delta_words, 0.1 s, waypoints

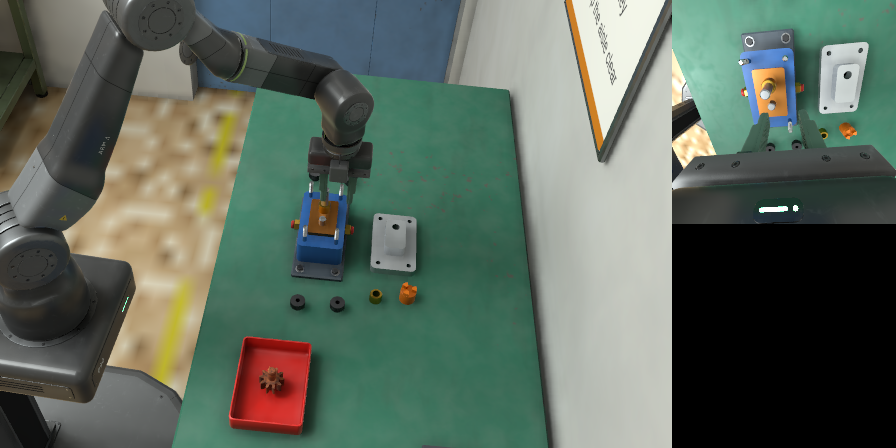R 65 1027 979, 0 100 1, 100 0 -8, 38. Base. Camera 1175, 5 75 66, 100 -6 0

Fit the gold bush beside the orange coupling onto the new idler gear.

R right 31 down 13 near 46 cw 1 B500500500
